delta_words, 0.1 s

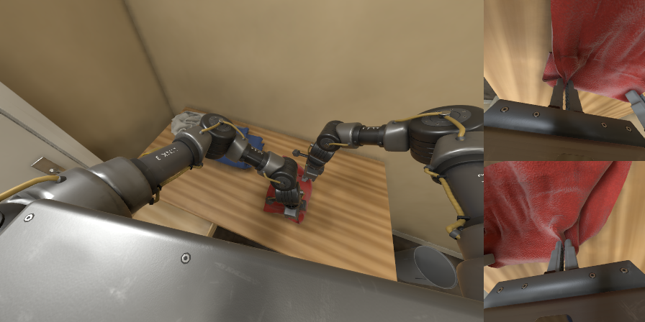R 299 684 361, -1 100 -3, 37 3 93, 5. L 233 685 207, 40 92 -1, 32 -13 94, 6. Base. Head 12 56. Camera 1534, 0 83 56, 100 0 0

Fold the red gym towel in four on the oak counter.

R right 1 away 1 tipaway 0 close 5 L near 1 tipaway 0 open 1 B500500500 E500499
